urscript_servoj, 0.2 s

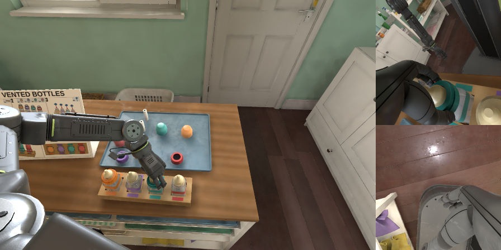R joints 0 26 -72 34 -27 12 -128, 181 -242 505, 47 68 -56, -40 -40 -83, 81, tips 13 -10 103, 18 89 104, 3 90 105, -11 90 102, -24 88 86. L joints 62 68 -98 105 112 -54 -93, 347 247 862, 1 0 -100, 38 92 0, 47, tips 13 -11 104, 20 -70 105, 5 -70 105, -8 -35 47, -18 -35 43. Torso joints 801. Base. Head 22 48. Camera 124 30 1469, 62 25 -74, 38 -93 0
servoj([0.0070, 0.4596, -1.2544, 0.5991, -0.4798, 0.2029, -2.2409]) # right
rq_move(0) # right
set_thumb([0.013, -0.010, 0.103]) # right
set_index([0.018, 0.089, 0.104]) # right
set_middle([0.003, 0.090, 0.105]) # right
set_ring([-0.011, 0.090, 0.102]) # right
set_little([-0.024, 0.088, 0.086]) # right
servoj([1.0842, 1.1845, -1.7107, 1.8336, 1.9608, -0.9447, -1.6292]) # left
rq_move(107) # left
set_thumb([0.013, -0.011, 0.104]) # left
set_index([0.020, -0.070, 0.105]) # left
set_middle([0.005, -0.070, 0.105]) # left
set_ring([-0.008, -0.035, 0.047]) # left
set_little([-0.018, -0.035, 0.043]) # left
set_torso([0.801])
set_base([0.000, 0.000, 0.0000])
set_head([0.3857, 0.8376])

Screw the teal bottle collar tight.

servoj([0.0078, 0.4627, -1.2587, 0.6049, -0.4798, 0.1997, -2.2367]) # right
servoj([1.0971, 1.1081, -1.7065, 1.7692, 1.9508, -1.0994, -1.7877]) # left
rq_move(155) # left
set_thumb([0.014, -0.035, 0.099]) # left
set_index([0.019, -0.055, 0.103]) # left
set_middle([0.005, -0.057, 0.102]) # left
set_ring([-0.008, -0.035, 0.048]) # left
set_little([-0.018, -0.034, 0.044]) # left
set_base([0.000, 0.000, -0.0003])
set_head([0.3878, 0.8378])
